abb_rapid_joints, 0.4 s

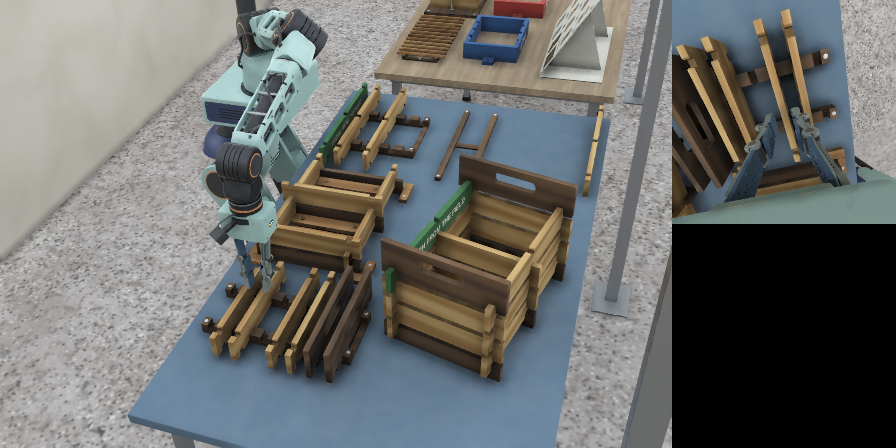R joints 45 67 -52 62 50 71 -2, 266 -602 900, 0 -2 -100, -100 -1 0, 26. Torso joints 373. Base. Camera 898 -1630 1944, -32 73 -61, 93 35 -7
MoveAbsJ [44.7,67.0,-52.2,62.0,50.0,70.8,-2.5], vmax, fine, tool0;
g_MoveTo 26.3;
Set_torso [373.1];
Set_base [0.0,0.0,0.0];

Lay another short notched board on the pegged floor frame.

MoveAbsJ [44.6,69.0,-52.2,62.0,51.2,69.2,-2.6], vmax, fine, tool0;
Set_base [-0.2,-0.2,0.0];
